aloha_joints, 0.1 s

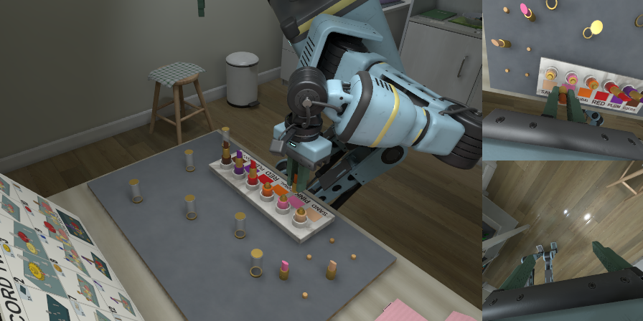R joints 8 125 39 110 123 -88 38, 438 -345 246, 0 0 -100, 0 -100 0, 110. L joints -45 59 94 131 96 -106 46, 229 525 115, 0 0 -100, 57 -82 0, 16. Torso joints 335. Base. Camera 384 1123 614, -5 -81 -59, -100 6 0
[-0.789, 1.034, 1.646, 2.294, 1.669, -1.850, 0.808, 0.15, 0.147, 2.182, 0.674, 1.916, 2.151, -1.541, 0.662, 1.00, 0.335, 0.000, 0.000, 0.000]

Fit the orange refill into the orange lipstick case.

[-0.784, 1.169, 1.617, 2.327, 1.693, -1.816, 0.980, 0.00, 0.148, 2.182, 0.674, 1.916, 2.151, -1.541, 0.662, 1.00, 0.335, 0.000, 0.000, 0.000]
